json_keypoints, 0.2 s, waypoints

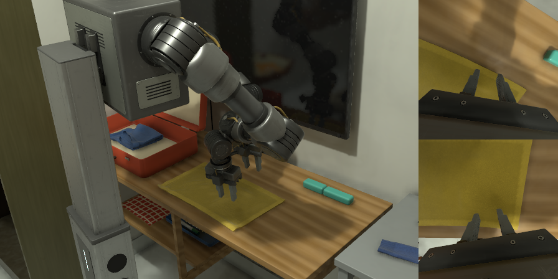R 306 -62 832, 16 6 -99, 38 -93 0, 38. L 480 21 843, 19 7 -98, 37 -93 0, 38. Base. Camera -465 -1222 1727, 47 76 -44, 83 -55 -7
{"right": {"points": [287.4, -69.9, 950.1, 295.5, -35.4, 831.9, 317.3, -89.3, 831.9]}, "left": {"points": [456.5, 12.4, 960.4, 490.4, -5.4, 843.1, 468.9, 48.0, 842.8]}, "base": [0.0, 0.0, 0.000]}

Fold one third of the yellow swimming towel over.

{"right": {"points": [287.0, -69.6, 950.3, 295.1, -35.0, 832.1, 317.0, -88.9, 832.1]}, "left": {"points": [456.0, 12.0, 960.4, 489.9, -5.8, 843.0, 468.4, 47.6, 842.8]}, "base": [0.0, 0.0, -0.105]}
